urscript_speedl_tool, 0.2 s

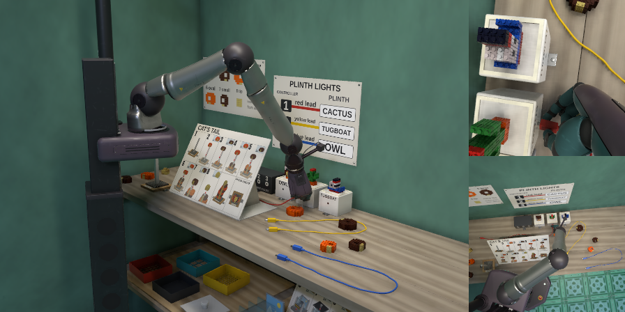R 250 549 1656, 3 61 79, 32 75 -58, 0, tips 7 43 120, 15 69 126, 6 45 62, -10 43 56, -22 42 51. Base. Camera 602, 0 24 97, 100 0 0

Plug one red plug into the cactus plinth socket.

speedl(in_tool([-0.019, 0.025, -0.010, 0.14, -0.13, -0.27]), a=5)
rq_move(231)
set_thumb([0.022, -0.049, 0.015])
set_index([-0.001, 0.005, 0.001])
set_middle([0.000, -0.005, 0.035])
set_ring([0.000, -0.015, 0.017])
set_little([-0.002, 0.000, 0.015])
set_base([0.001, 0.001, 0.00])
